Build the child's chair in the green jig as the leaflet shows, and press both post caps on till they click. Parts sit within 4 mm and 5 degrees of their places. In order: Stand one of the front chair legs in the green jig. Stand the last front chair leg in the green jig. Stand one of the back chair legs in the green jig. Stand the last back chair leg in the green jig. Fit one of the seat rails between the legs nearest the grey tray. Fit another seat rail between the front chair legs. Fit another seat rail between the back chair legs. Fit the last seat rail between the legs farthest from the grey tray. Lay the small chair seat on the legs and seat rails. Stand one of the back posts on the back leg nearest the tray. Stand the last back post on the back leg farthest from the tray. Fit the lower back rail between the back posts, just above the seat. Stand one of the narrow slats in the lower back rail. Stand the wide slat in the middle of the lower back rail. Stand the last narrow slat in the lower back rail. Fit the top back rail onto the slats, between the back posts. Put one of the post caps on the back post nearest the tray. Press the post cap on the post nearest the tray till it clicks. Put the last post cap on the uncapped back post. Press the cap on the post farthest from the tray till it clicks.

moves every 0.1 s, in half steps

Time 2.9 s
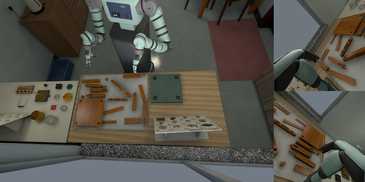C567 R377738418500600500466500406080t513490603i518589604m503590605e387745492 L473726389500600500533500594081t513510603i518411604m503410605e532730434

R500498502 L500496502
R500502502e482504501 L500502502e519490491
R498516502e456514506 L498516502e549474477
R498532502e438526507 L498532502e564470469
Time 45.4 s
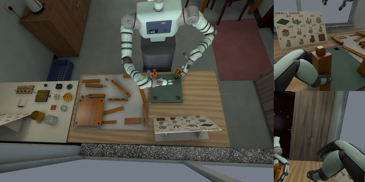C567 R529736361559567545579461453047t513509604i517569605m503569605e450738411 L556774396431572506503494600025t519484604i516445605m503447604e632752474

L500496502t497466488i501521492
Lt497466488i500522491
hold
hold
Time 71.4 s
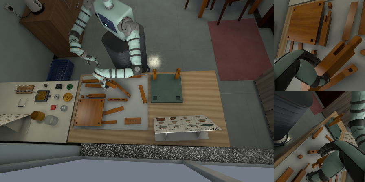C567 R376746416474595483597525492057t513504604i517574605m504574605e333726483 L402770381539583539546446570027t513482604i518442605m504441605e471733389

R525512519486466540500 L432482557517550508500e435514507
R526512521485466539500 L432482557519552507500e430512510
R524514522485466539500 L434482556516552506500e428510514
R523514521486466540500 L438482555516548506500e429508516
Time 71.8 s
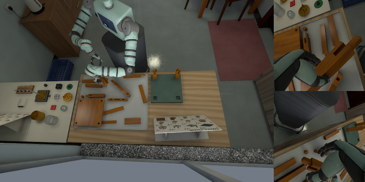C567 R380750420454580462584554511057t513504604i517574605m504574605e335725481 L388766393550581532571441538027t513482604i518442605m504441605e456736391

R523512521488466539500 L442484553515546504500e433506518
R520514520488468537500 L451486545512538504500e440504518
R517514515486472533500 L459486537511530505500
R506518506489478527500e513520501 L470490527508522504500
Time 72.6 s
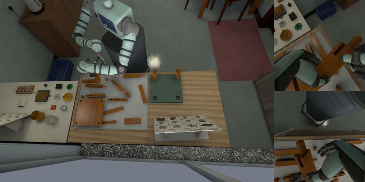C567 R381757419445557440556579524057t513504604i517574605m504574605e339729480 L376764403556579523580441507027t513482604i518442605m504441605e440736395

hold
R499498503498500501500
hold
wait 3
L501498502
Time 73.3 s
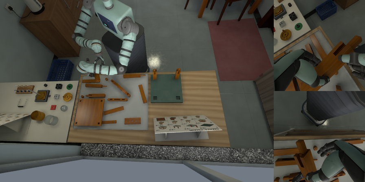C567 R381757419445557439556580524057t513504604i517574605m504574605e339730481 L376764403556579523581441507027t513482604i518442605m504441605e440736395

hold
hold
L501496502
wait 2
R493504493499498498500
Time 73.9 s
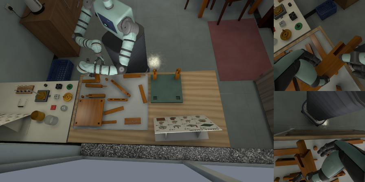C567 R381757419445557439556580524057t513504604i517574605m504574605e339730481 L376764402556579524581441507027t513482604i518442605m504441605e440736395

R484512484496496498500
R482516481
R482518481
R484514484
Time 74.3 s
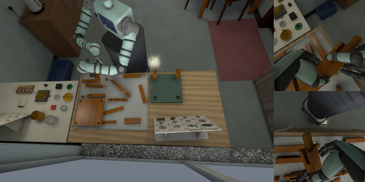C567 R377762413446557438556579524057t513504604i517574605m504574605e340733482 L376764402556579523581441507027t513482604i518442605m504441605e440736395

R489508491
hold
R499498503
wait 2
Rt500507500i500496500m500495500
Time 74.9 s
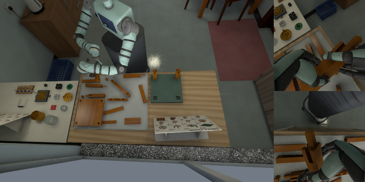C567 R376763412446556437556579523057t513504604i517574605m504574605e340734483 L376764402556579523581441507027t513482604i518442605m504441605e440736395

hold
Ri500496500
Rt500505500i500496500m500495500
Rt500504500i500495500m500495500 Lm500506498
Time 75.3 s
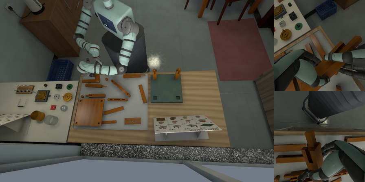C567 R376763412446556437556579523045t513511604i517570605m504569605e340734483 L376764402556579524581441507027t513482604i518442605m504441605e440736395

Rt500504500
Rt500504500i500495500m500496500
Rt500504500i500495500m500496500
Ri500495500m500496500
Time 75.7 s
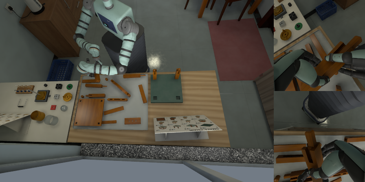C567 R376763412446556437556579523035t513516604i517564606m504564605e340734483 L376764402556579523581441507027t513482604i518442605m504442605e440736395

Rt500503500i500494500m500496500
Rt500503500i500494500m500496500
Rt500504500i500494500m499496500
Rt500499500i500498499m499501500
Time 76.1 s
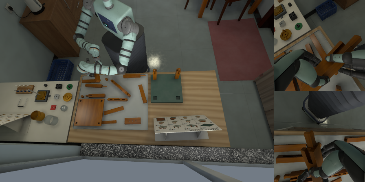C567 R376763412446556437556579523029t513517605i517559606m504560605e340734483 L376764402556579524581441507027t513482604i518442605m504442605e440736395

Rt501512497i500492497m500498499
Rt502524493i500485495m500494498
Rt503533488i499479493m501490497
Rt503530489
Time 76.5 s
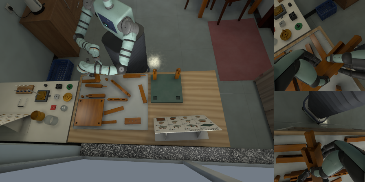C567 R376763412446556437556579523026t513520604i518558605m503559605e340734483 L376764403556579524581441507027t513482604i518442605m504442605e440736395

Rt503530489i499478493m500490497
Rt503530488i500478492
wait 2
Lt500494499i500504499m500503499
Lt501500500i500501500m500501500
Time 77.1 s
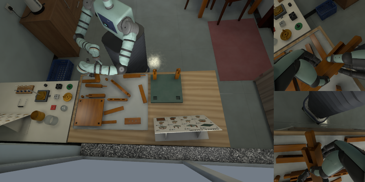C567 R376763412446556437556579523025t513520604i517558605m503559605e340734483 L376764402556579524581441507028t513482604i518442605m503442605e440736395

Lt500501500i500499500m500499500
Lt500501500i500498500m500498500
Lt500502500i500497500m500497500
Lt500503500i500497500m500497500
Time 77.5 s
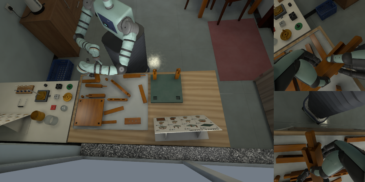C567 R376763412446556437556579523026t513520604i517558605m503559605e340734483 L376764402556579524581441507033t513484604i518439605m503439605e440736395

Lt500508500i500491500m500491500
Lt500506500
hold
hold
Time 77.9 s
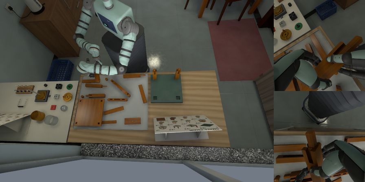C567 R376763412446556437556579523026t513520604i517558605m503559605e340734483 L376764402556579524581441507047t513491604i518431605m503431605e440736395

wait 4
L497492502
L490482499
L482472495
L476464492
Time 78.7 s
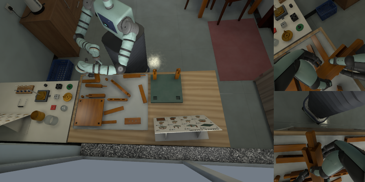C567 R376763412446556437556579523026t513520604i517558605m503559605e340734483 L373761402556579524580441507047t513491604i518431605m503431605e438733394

L478464493
L485472496
L492480498
hold
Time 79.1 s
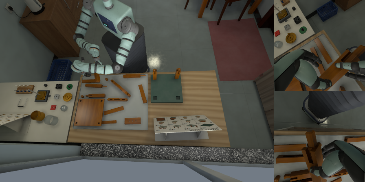C567 R376763412446556437556579523026t513520604i517558605m503559605e340734483 L370755400556579524580441507047t513491604i518431605m503431605e434728393

L499496503
hold
hold
L511488491496496505500
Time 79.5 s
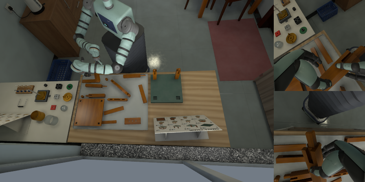C567 R376763412446556437556579523026t513520604i517558605m503559605e340734483 L369755400556580523581441507047t513491604i518431605m503431605e433728393

L522478478491492508500e527504490
R501496502 L534468465484488513500e542502484
L546460450479482516500e558498478
R498494501499494506500 L556452439474478519500e568496476
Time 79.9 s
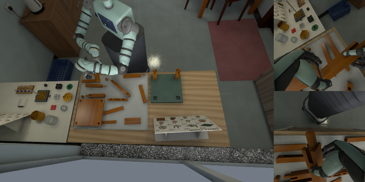C567 R376763412446556437555580524026t513520604i517558605m503559605e340734483 L378748390543588518585453524047t513491604i518431605m503431605e443728389

R494494502499486513500 L561448433472476523500e575498479
R487492502500476522500 L564444431472476523500e574500485
R481490501498468530500m501489496 L564444431471476522500e567502492
R477488501498462533500 L562446430471474522500e561504498
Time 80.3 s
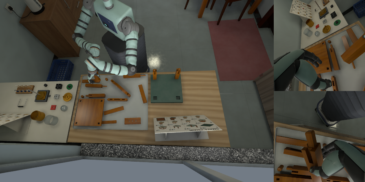C567 R373761411451546426534588532026t513520604i517558605m503559605e338732483 L391736373523597504585478548047t513491604i518431605m503431605e460728386

R477486501497458535500 L560446431469474523500e555508504
R476486499497456538500 L561446433469474523500e549514508
R476486499498456540500 L561446433471474522500e541518511
R473486499499458539500 L561448433471474522500e535520513
